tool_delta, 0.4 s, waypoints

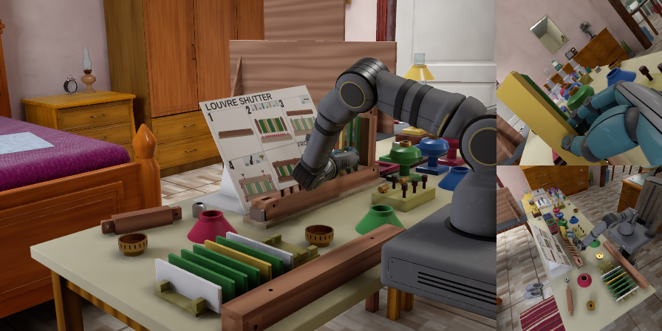R 245 356 1491, 3 1 100, 100 2 -3, 4, tips 12 30 104, 20 47 105, 6 47 105. Base. Camera 479, -1 25 97, 100 3 0

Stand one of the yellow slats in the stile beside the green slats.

R500500500500500500509t500496500i500505500m500505500 B500500500
